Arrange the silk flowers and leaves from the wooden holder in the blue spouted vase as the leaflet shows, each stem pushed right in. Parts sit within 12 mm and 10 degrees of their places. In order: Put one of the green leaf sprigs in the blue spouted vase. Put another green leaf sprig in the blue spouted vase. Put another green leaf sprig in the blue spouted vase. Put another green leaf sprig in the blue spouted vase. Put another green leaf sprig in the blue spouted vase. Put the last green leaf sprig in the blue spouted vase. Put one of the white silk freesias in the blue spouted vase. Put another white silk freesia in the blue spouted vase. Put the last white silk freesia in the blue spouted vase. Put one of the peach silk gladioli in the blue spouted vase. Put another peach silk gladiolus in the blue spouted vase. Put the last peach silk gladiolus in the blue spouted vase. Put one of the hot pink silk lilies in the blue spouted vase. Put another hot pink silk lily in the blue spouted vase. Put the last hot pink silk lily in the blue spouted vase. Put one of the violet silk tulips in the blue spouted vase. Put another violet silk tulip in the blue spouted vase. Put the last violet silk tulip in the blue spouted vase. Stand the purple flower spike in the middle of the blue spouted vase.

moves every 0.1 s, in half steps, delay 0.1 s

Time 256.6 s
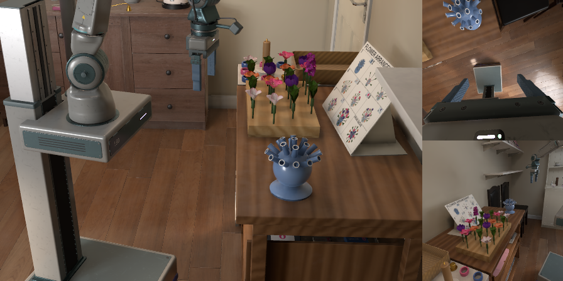C527 R498635598500600500469500405110e431551649

hold
B504500506
B513500521
B523501539
R506502501 B528501548
B526501543
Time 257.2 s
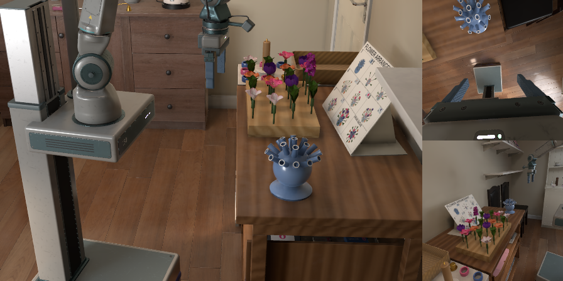C527 R508635604500600500476500403110e436551649

B517500526
B509500510
R494498498 B513500503
B527500507
B542501514
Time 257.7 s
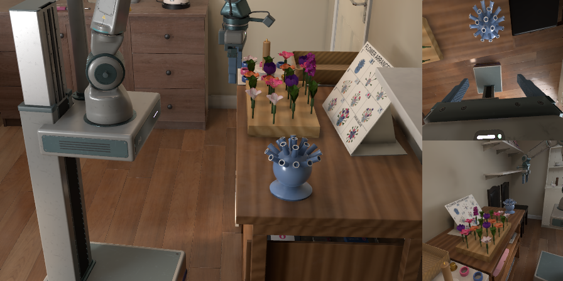C527 R520634610500600500483500401110e446551651

B553501520
B559501522
R502500501 B562501521
B560501521
B553501520
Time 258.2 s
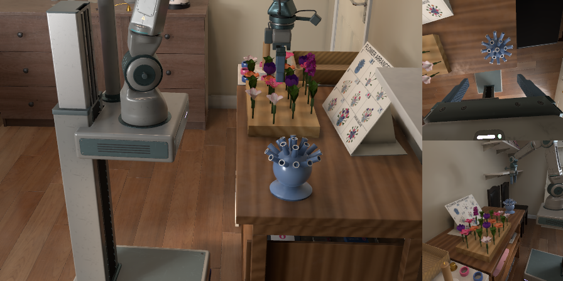C527 R553635614500600500490500400110e473551650

B543501516
B530501511
R496498498 B515500504
hold
hold
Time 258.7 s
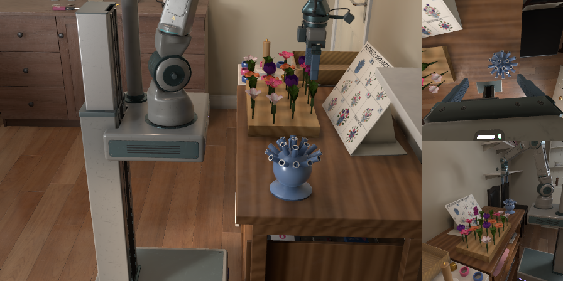C527 R572635618499600500495499400110e493551650

hold
hold
hold
hold
hold
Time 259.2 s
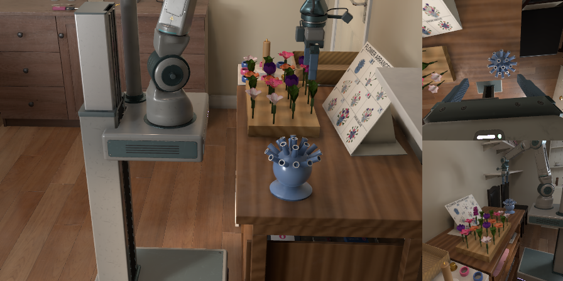C527 R571635618500600500495500400110e493551650

R503488519500500500460
R504476541500498500460
R509482571499496502460
R512500594498494504487
R513516606499490506500
